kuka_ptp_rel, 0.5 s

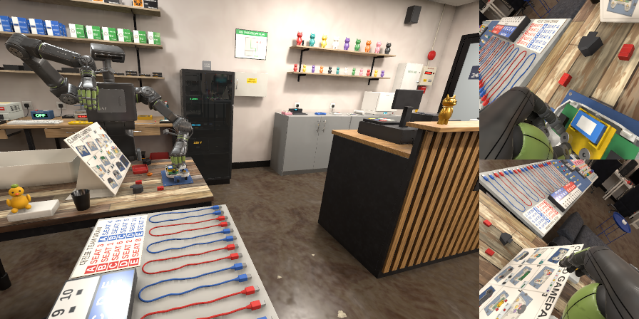R joints 142 24 -114 116 95 -69 88, 424 -44 1106, 0 0 -100, 100 0 0, 96, tips 15 -12 123, 21 106 124, 4 106 125, -13 107 122, -28 104 102. L joints 43 37 -27 71 59 -67 -23, 600 308 805, -1 1 -100, -86 51 1, 3, tips 14 -33 124, 16 -59 124, 6 -44 73, -10 -40 65, -21 -39 59. Torso joints 380. Base. Camera 1747 137 1244, -86 40 -32, 41 91 4

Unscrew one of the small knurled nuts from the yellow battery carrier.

R: PTP_REL {A1 -0.05, A2 -0.01, A3 -0.02, A4 -0.08, A5 0.00, A6 0.01, A7 -0.07}
L: PTP_REL {A1 -4.95, A2 -8.04, A3 1.66, A4 11.74, A5 -42.14, A6 -14.10, A7 60.39}
L: GRIP(0.0)
L: SET_thumb({thumb_x 0.6, thumb_y -2.7, thumb_z -1.0})
L: SET_index({index_x 1.2, index_y 3.4, index_z -1.4})
L: SET_middle({middle_x 0.1, middle_y -0.2, middle_z -2.6})
L: SET_ring({ring_x 0.1, ring_y 0.2, ring_z -2.6})
L: SET_little({little_x 1.0, little_y -1.1, little_z -3.2})
